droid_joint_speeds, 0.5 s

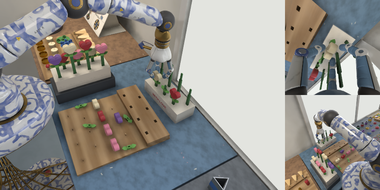R joints -4 62 -26 56 26 67 -20, 669 -76 130, -1 1 -100, 100 1 -1, 43, tips 0 -30 146, 25 14 146, -25 15 146. Torso joints 589. Base. Camera 162 -695 792, 40 58 -71, 84 -54 4

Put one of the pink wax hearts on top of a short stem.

[-0.06, -0.42, -0.04, 0.59, -0.06, -0.15, -0.12, 0.69, 0.000, 0.000, 0.000, 0.000, 0.000, 0.000, 0.000, 0.000, 0.000, 0.000, 0.000, 0.000, 0.000]
